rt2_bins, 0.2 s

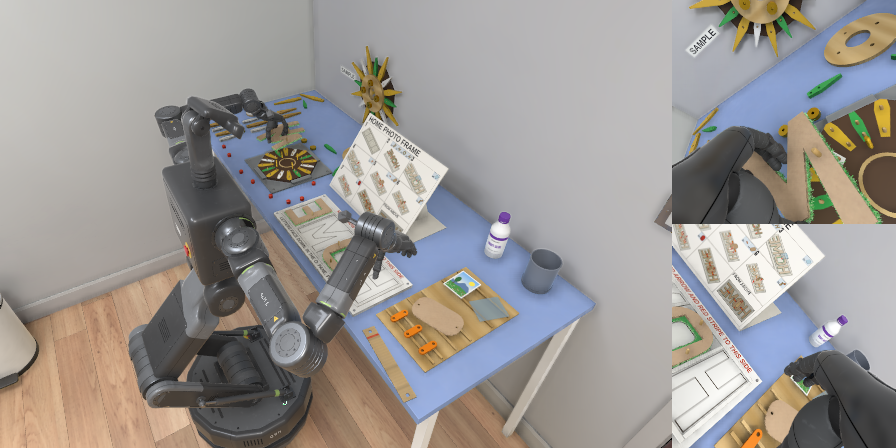R 351 -398 208, 0 0 -100, 94 34 0, 96, tips 15 -12 123, 21 106 124, 4 106 125, -13 107 122, -28 104 102. L 451 534 95, 0 1 -100, -97 -24 0, 63, tips 15 -5 125, 22 -85 126, 8 -83 125, -10 -43 56, -22 -42 51. Base. Camera -195 -1038 1068, 39 65 -66, 86 -51 0

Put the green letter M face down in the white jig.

0 128 128 128 128 128 128 0 128 128 128 128 128 128 128 128 128 128 128 128 128 128 128 120 92 128 128 127 124 126 128 128 128 128 128 128 128 128 128 128 128 128 128 128 128 128 128 128
